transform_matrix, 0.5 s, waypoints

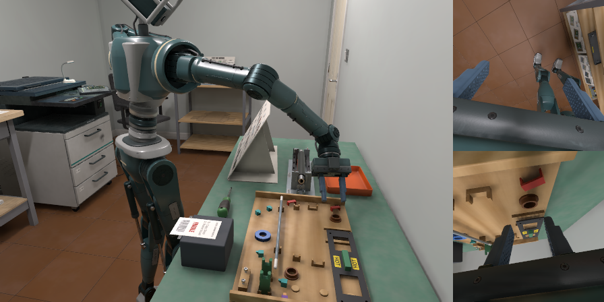R 254 -728 69, -47 -52 -71, 74 -67 0, 46. L 367 327 268, 0 0 -100, 0 -100 0, 110. Base. Camera -510 -1179 532, 58 73 -35, 78 -62 -1
right matrix: 0.476 0.742 -0.473 0.254 0.525 -0.671 -0.524 -0.728 -0.705 0.001 -0.709 0.069; gripper: 0.046
left matrix: 1.000 0.001 0.002 0.367 0.001 -1.000 -0.002 0.327 0.002 0.002 -1.000 0.268; gripper: 0.110
base: 0.000 0.000 0.000

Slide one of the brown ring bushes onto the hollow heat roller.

right matrix: 0.339 0.862 -0.376 0.245 0.581 -0.506 -0.637 -0.747 -0.740 -0.002 -0.673 0.057
